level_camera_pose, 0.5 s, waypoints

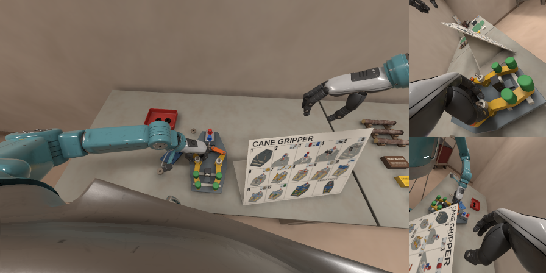R 317 313 276, 0 100 1, -89 0 45, 44, tips 15 17 124, 24 76 125, 7 76 125. L -30 570 258, 0 100 0, -96 0 -28, 21, tips 15 -28 124, 24 -63 125, 6 -65 125. Base. Head 16 57. Camera 1425, 0 84 54, 100 0 0
R579578319500600501411500545044t500500500i500500500m500500500 L493642314500600500404500472021t500500500i500500500m500500500 B500500500 E500500

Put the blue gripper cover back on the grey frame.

Rm500501500 L482636322500600500414500449034t500506500i500492500m500493500
